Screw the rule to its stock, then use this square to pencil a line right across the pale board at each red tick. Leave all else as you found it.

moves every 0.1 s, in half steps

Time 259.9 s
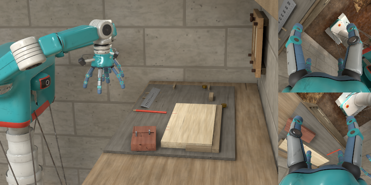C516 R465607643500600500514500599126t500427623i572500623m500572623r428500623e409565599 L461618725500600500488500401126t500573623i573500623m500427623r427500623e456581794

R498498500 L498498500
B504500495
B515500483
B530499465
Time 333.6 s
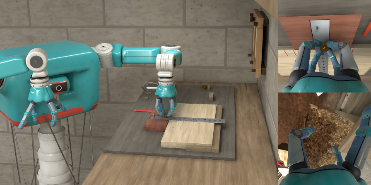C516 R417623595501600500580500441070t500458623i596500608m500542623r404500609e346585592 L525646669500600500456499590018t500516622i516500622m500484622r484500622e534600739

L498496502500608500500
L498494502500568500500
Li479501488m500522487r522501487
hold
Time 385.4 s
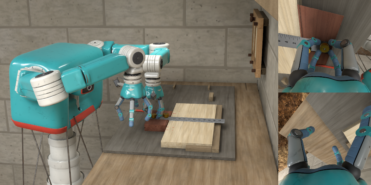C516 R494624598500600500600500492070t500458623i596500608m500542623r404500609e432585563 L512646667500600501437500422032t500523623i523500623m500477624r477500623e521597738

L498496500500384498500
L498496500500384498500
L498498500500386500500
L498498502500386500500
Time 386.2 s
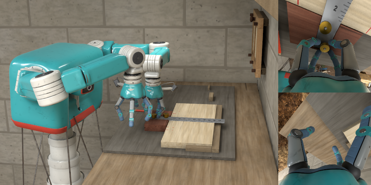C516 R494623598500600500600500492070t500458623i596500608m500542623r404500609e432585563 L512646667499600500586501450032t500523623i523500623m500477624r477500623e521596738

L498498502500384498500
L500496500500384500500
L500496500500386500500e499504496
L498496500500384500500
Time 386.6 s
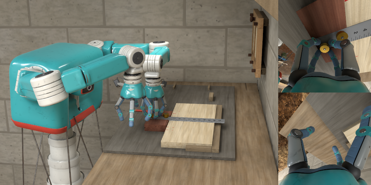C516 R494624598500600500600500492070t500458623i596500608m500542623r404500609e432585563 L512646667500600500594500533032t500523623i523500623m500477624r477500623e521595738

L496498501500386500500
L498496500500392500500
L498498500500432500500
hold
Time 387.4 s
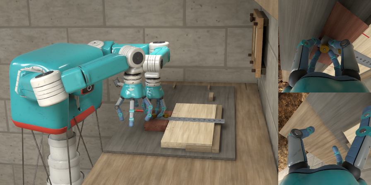C516 R494623598500600500600500492070t500458623i596500608m500542623r404500609e432585563 L512646667500600500548500588030t500522623i522500623m500478624r478500623e521595738

L498496500500504500500t500495500i494500500m500506500r505500500
L498498500500508500500t500495501i495500500m500505500r505500500
L498498500500510500500t500498499i495500498m500505498r504500498
L498498500500518500500t500490494i483500491m500518490r517500491
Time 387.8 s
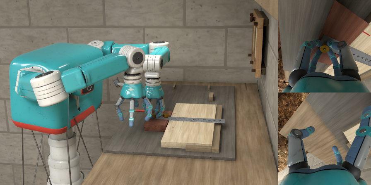C516 R494623598500600500600500492070t500458623i596500608m500542623r404500609e432585563 L512646667499600500552500585021t500517624i517500624m500482624r482500624e521595738

L498498500500534500500t500483489i474500483m500527482r526500483
L498496502500566500500i476500484m500525484r524500485
L498496502500596500500t500483490i473500482m500527482r527500483
L498496500500610500500t500481488i471500480m500530479r529500480
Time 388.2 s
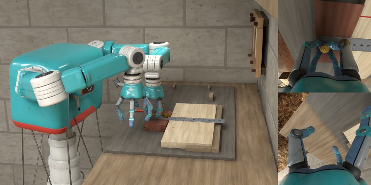C516 R494624598500600500600500492070t500458623i596500608m500542623r404500609e432585563 L512646667499600501585500552018t500516622i515500622m500484623r484500622e521596738

L498496500500614500500t500480487i471500479m500531478r530500479
L498496500498614500500i470500478
L498496500498616500500
L498496500500614500500
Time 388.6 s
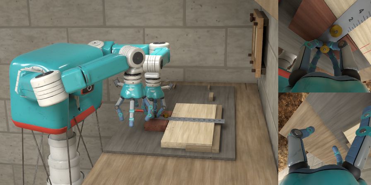C516 R494623598500600500600500492070t500458623i596500608m500542623r404500609e432585563 L512646667500600500596501470018t500516622i515500622m500484622r484500622e521596738

L498496500500614500500t500480487m500532477r531500478
L498496500500614500500
L498496500500616500500i469500478
L498496500500614500500t500479487
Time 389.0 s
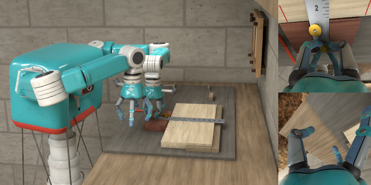C516 R494623598500600500600500492070t500458623i596500608m500542623r404500609e432585563 L512646667500600501540501408018t500516622i515500622m500484622r484500622e521596738

L498496500500614500500
L498496502500614500500
L498496502500614500500
L498496500500614500500
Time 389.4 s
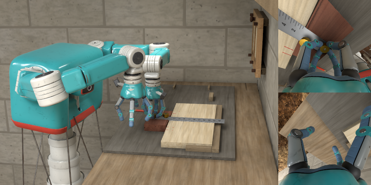C516 R494624598500600500600500492070t500458623i596500608m500542623r404500609e432585563 L512646667500600501457501410018t500516622i515500622m500484622r484500622e521596738

L498496500500614502500
L498496500500614502500
L498496502498614500500
L498496502498616500500
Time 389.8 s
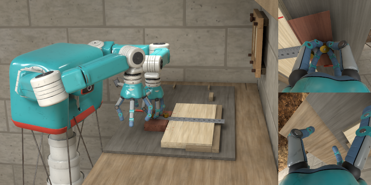C516 R494624598500600500600500492070t500458623i596500608m500542623r404500609e432585563 L512646667500600500404500472018t500516622i515500622m500484622r484500622e521597738

L498496500500616500500
L498496500502614500500
L498496500500614500500
L500496500500614500500
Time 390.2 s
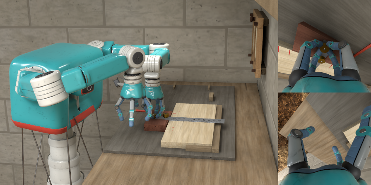C516 R494624598500600500600500492070t500458623i596500608m500542623r404500609e432585563 L512647667500600501416500554018t500516622i515500622m500484622r484500622e521597738

L500494500500616500500
L500494500500614500500
L498496500500606500500
L498496502500568500500
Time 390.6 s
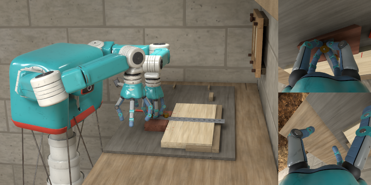C516 R494624598500600500600500492070t500458623i596500608m500542623r404500609e432585563 L512647667500600500484500599018t500516622i515500622m500484622r484500622e521597738

hold
L498494500500504500500
hold
hold
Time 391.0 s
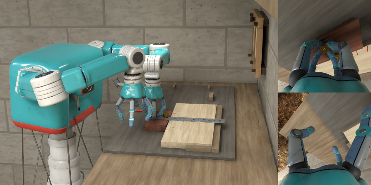C516 R494624598500600500600500492070t500458623i596500608m500542623r404500609e432585563 L512647667500600500495500600018t500516622i515500622m500484622r484500622e521597738

L498496500500498500500t500484491i476500485m500525484r524500485
L498496500500494500500t500494497i491500496m500509496r509500496
L498494500500486500500t500501500i501500500m500499500r499500500
L498496502500472500500t500502500i502500500m500498500r498500500
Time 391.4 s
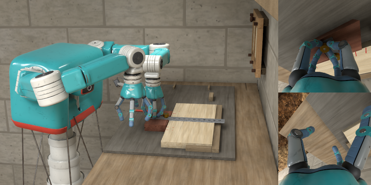C516 R494623598500600500600500492070t500458623i596500608m500542623r404500609e432585563 L512646667500600500487500599021t500517622i517500623m500482623r482500623e521597738

L498496502500436500500t500503500i503500500m500497500r497500500
L498496502500404500500t500503500i503500500
L500498500502388500500m500498500r498500500
L498498500502384500500t500501500i502500500
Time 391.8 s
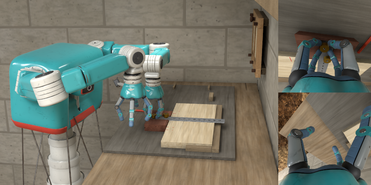C516 R494623598500600500600500492070t500458623i596500608m500542623r404500609e432585563 L512646667499600501426499567027t500520622i520500623m500480623r480500623e521597738

L498498500500384498500t500501500i503500500m500497500r498500500
L498498502500384498500t500502501r498500500e500508500
L498498502500384500500
L498498500500384500500
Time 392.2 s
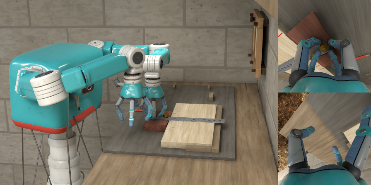C516 R494623598500600500600500492070t500458623i596500608m500542623r404500609e432585563 L512646667500600501401500487031t500522623i522500623m500477623r478500623e521597738

L498496500500386500500t500501500i501500500m500499500
L498496500500386498500r499500500
L498498500500384498500
L498498500500384498500
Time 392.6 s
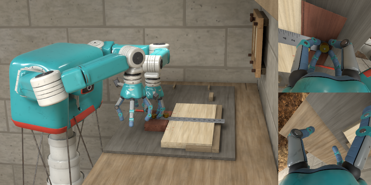C516 R494624598500600500600500492070t500458623i596500608m500542623r404500609e432585563 L512646667500600501446501416033t500523623i523500623m500477623r477500623e521597738

L498496500500386500500
L498496500500386500500
L500496500500386498500
L500498500500384498500
